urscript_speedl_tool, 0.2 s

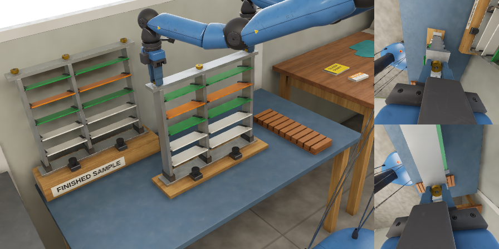R 213 585 1534, 0 100 0, -52 0 85, 26. L -155 585 1275, 0 100 0, -54 0 84, 27. Base. Camera 1074, -4 52 85, 100 7 0

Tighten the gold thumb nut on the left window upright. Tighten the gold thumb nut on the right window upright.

speedl(in_tool([0.000, 0.000, 0.000, 0.00, 0.00, 0.66]), a=5) # right
rq_move(208) # right
speedl(in_tool([0.000, 0.000, 0.000, 0.00, 0.00, 0.67]), a=5) # left
rq_move(207) # left
set_base([0.000, 0.000, 0.00])
